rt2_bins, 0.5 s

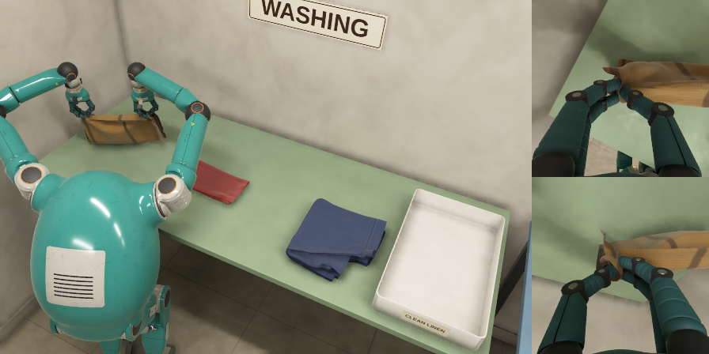R 601 -6 188, 25 4 -97, -14 99 0, 0, tips 0 -11 145, 12 5 146, -12 8 146. L 570 245 186, 25 3 -97, 13 -99 1, 0, tips 0 7 146, 12 -8 147, -12 -8 146. Base. Camera -1011 -591 1297, 75 4 -66, 8 -100 3

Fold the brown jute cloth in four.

0 87 122 101 125 145 128 255 128 128 128 128 128 128 128 128 128 87 122 102 126 145 128 255 128 128 128 128 128 128 128 128 128 128 128 128
